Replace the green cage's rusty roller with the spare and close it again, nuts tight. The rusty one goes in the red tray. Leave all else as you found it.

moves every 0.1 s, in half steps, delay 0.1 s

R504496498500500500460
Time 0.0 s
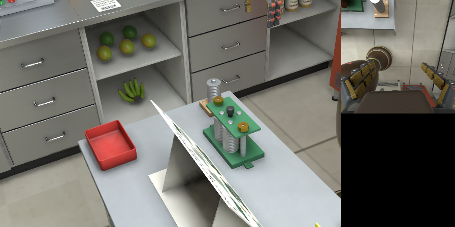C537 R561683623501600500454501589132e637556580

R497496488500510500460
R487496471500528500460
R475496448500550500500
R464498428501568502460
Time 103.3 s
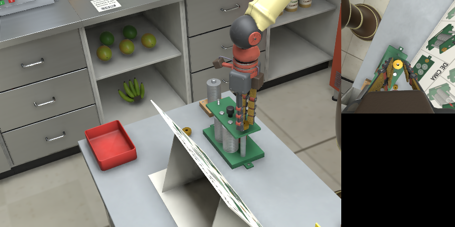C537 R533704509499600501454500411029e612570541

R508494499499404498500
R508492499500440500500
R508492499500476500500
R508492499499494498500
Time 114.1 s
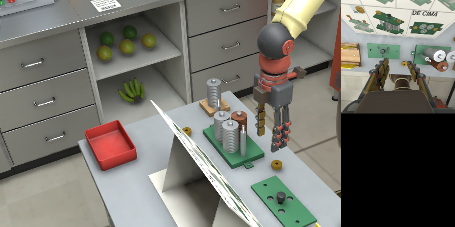C537 R546698486500600500449500586059e618567533

R470498601503494501500
R470496601503494501500
R470498601503494501500
R473498597503494501500
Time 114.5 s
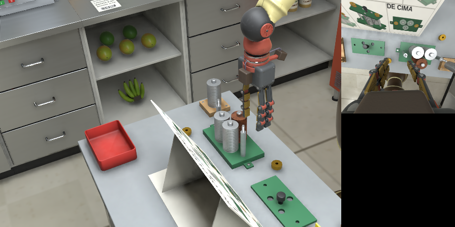C537 R539698508500600499445501583059e617566543

R475498587
R480496568503496501500
R488498547
R495498524
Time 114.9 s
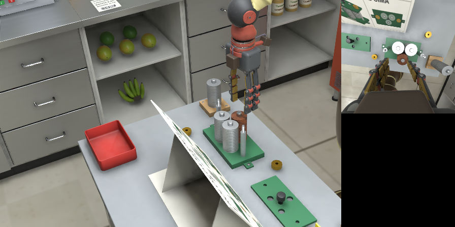C537 R533698526500600500442501581059e615565549

hold
hold
hold
hold
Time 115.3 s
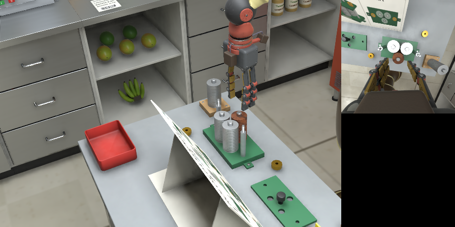C537 R532698529500600500441500581059e615566550

hold
hold
R502496499
hold
hold
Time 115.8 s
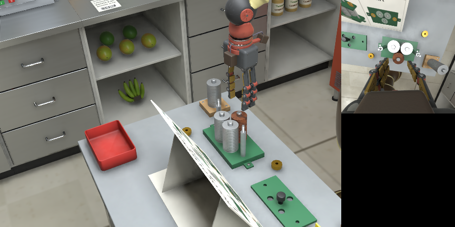C537 R532698529500600501441500581059e615566550

hold
R501514502
R501530502498500501500
R501542502
R501546502
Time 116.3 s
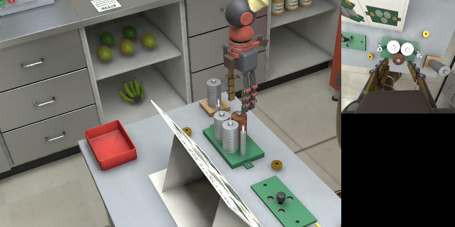C537 R532701529500600500441500581059e613567550

R503546501
R503542501
R503536501500498500500
R501528502500498500472
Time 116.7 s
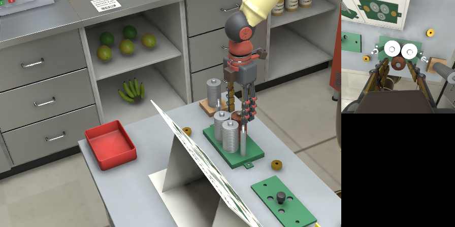C537 R532712529500600500441500581059e608571549

R503514501
R503502501
hold
hold
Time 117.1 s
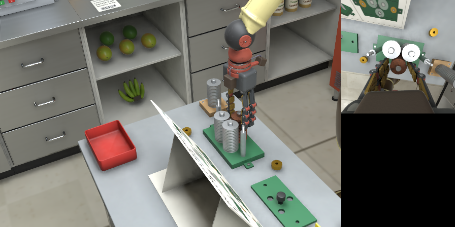C537 R532716529500600500441500581055e605573548

R502498499500502500500
R502498499
hold
hold
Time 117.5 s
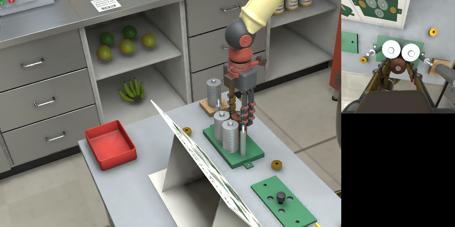C537 R532716529500600500441500581047e605573548

R502480499
R502458499
R500424500
R503400501
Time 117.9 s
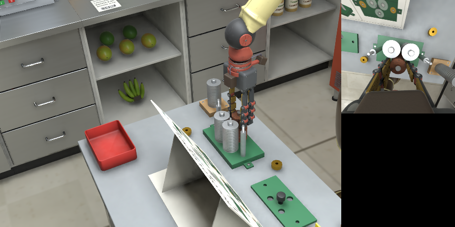C537 R532714529501600501441500581047e607572548

R503382501
R503382501
R497390499
R497406499
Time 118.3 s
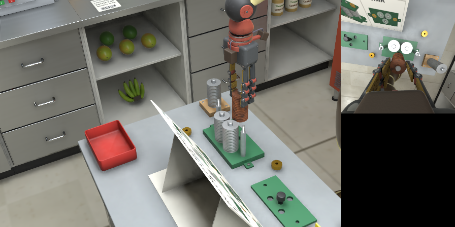C537 R533693529501600500441500581047e617564551

R498424501
R500442500
R503466501
hold
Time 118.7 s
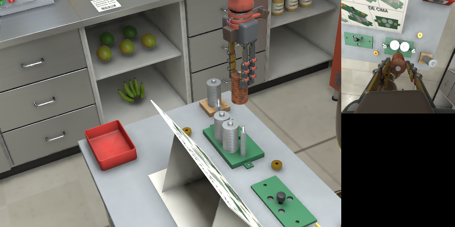C537 R532678529501600500441500581047e623560553

hold
hold
hold
B501494500
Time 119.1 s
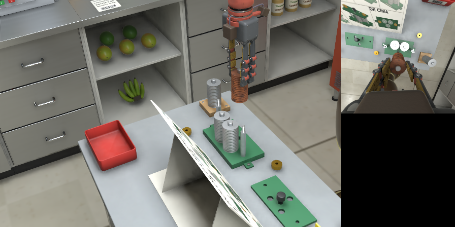C537 R532678529500600500441500581047e623560553

B504484500
B506474500
B508464500
B511454499
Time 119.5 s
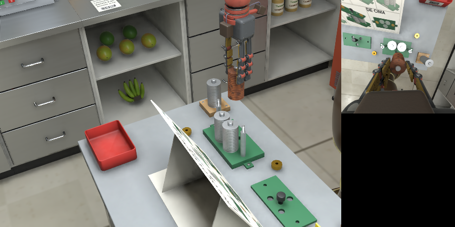C537 R529677533500600500441500581047e619560558

B512446499
B513441500
B514438500
B515436499
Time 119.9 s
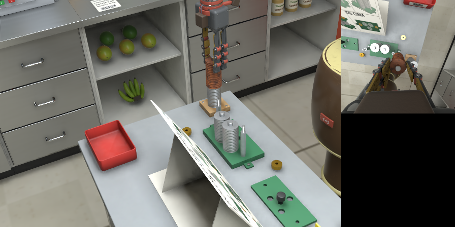C537 R513678552500600500442500581047e604560576

B515437499
B514439499
B513443499
B511450500
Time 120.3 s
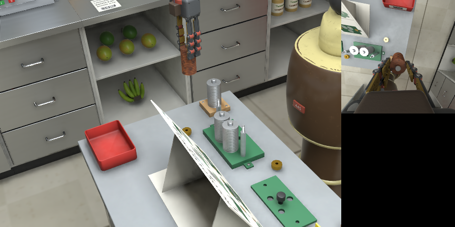C537 R494678574500600500442500581047e586560597

B509458500
B507468500
B505479500
B503489500
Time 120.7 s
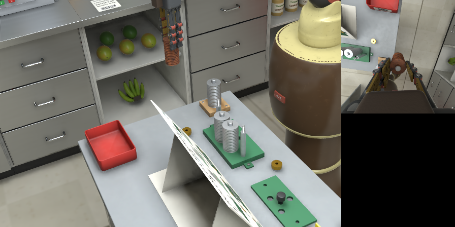C537 R482678589500600500442500581047e574559612

hold
hold
hold
hold
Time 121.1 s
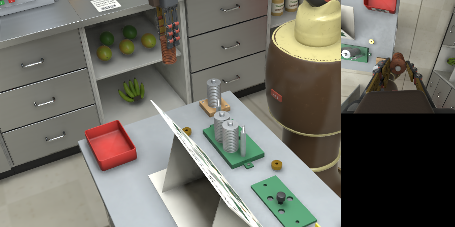C537 R481677590500600500442500581047e572559614

R487490486497510499500
R473490464494522496500
R458490440489534494500
R447492425486542493500
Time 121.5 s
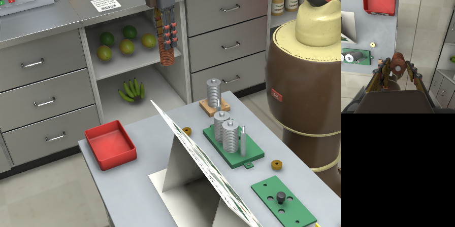C537 R478677587502600498449503586047e568561612

R440490419487546490500
R438488418487550490500
R439488416486550489500
R439486416485550487500
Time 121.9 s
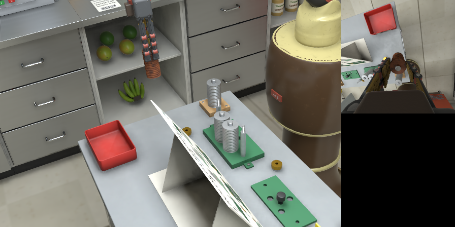C537 R464678569507599488481514597047e554569606

R439488416487550486500
R437488416486550484500
R436488415487550481500
R437490416489550481500
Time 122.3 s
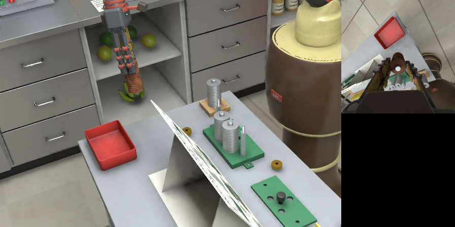C537 R450678550513596476521522595047e539581600

R442504418488552477500
R447518425488554473500
R457542442489556470500
R470562461489554470500
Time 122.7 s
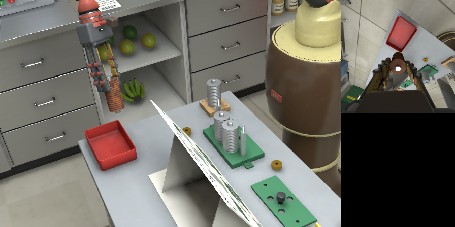C537 R437681531519591464559519578047e523600593

R487576481491550469500
R496574495492542473500
R501560502495532478500
R503538503495522485500
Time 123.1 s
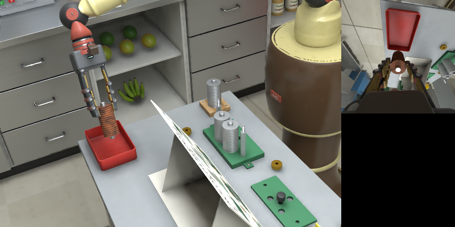C537 R432696525522585453584507553047e516615592

R503512503497510493500
R504496505
hold
hold
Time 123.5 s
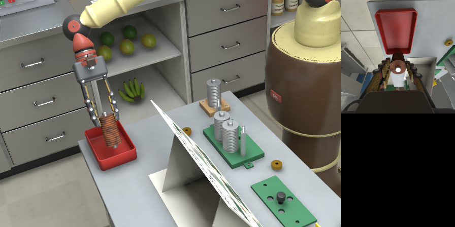C537 R432705525524583449591500542047e514619593

R502508505497502497500
R501526508
R501540508
R500538504
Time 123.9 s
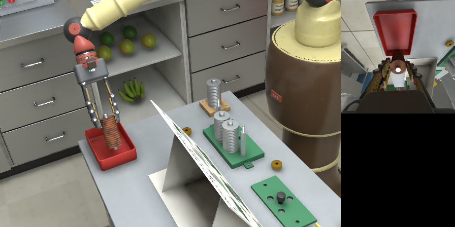C537 R432709526524582448591499541047e513621593

R503534503
R504528505
R501516513500500500500
R494504522503500501500
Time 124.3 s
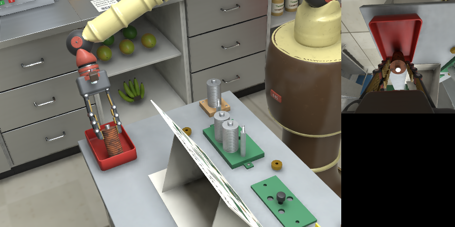C537 R432719526524582448591499541047e512626593

R492510527506500504500
R492512527506500504500
R492516526509502505500
R493518523509502505500
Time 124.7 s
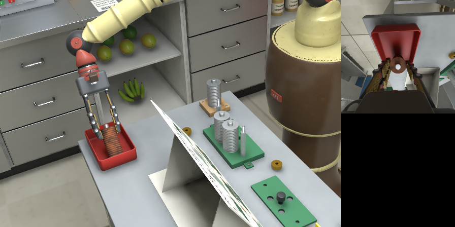C537 R430722531523584451591499541047e511628594

R495520518509500505500
R496522515507500506500
R499522512506500504500
R501520508506502504500
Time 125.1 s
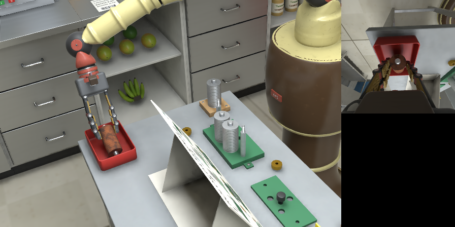C537 R428726536521587456591499541047e510630594

R504514505
R504516498506500504513
hold
R507502495
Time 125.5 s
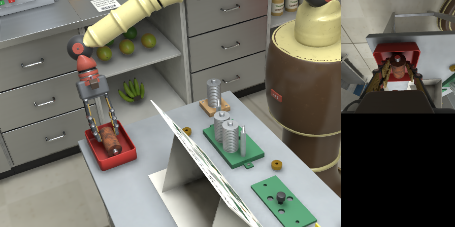C537 R427730538519589459591500541047e509632594

hold
hold
hold
hold
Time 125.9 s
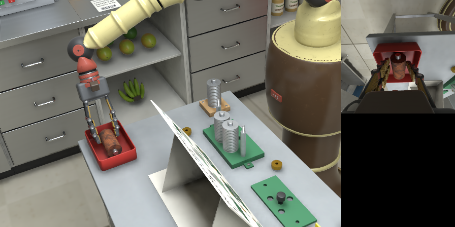C537 R427731537518590460591500541056e510631594

hold
hold
hold
hold
